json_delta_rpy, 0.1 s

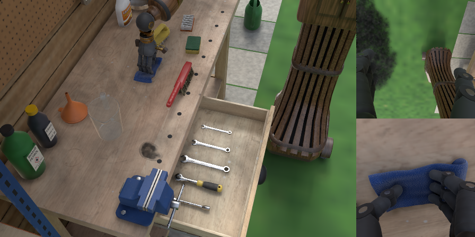R 398 -742 181, 6 0 -100, 100 -6 5, 45, tips 0 -31 144, 23 31 146, 0 31 146, -23 29 146. L 434 371 454, 0 0 -100, 0 -100 0, 126, tips 0 76 145, 23 -74 147, 0 -74 147, -23 -74 147. Camera 1518 -173 1350, -58 -23 -78, -32 95 -5

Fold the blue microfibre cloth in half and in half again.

{"right": {"position": {"x": -1.0, "y": 0.3, "z": 0.5}, "grip": 0.62, "thumb": {"thumb_x": 0.0, "thumb_y": -2.6, "thumb_z": -0.3}, "index": {"index_x": 0.0, "index_y": 2.5, "index_z": -0.3}, "middle": {"middle_x": 0.0, "middle_y": 1.5, "middle_z": -0.4}, "ring": {"ring_x": 0.0, "ring_y": 1.8, "ring_z": -0.4}}}
